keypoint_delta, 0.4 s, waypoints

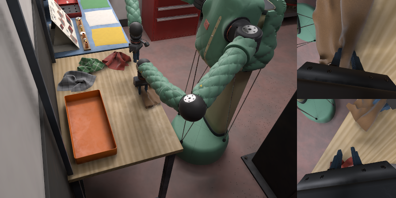R -26 1049 1374, 4 99 -13, -38 -11 -92, 28. L 22 1146 1171, 0 100 0, -95 0 -31, 29. Base. Camera 2011, 4 72 70, 100 -5 0

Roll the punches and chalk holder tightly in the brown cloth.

R500500500500500500500500500 L500501500528499510473499492 B500500500
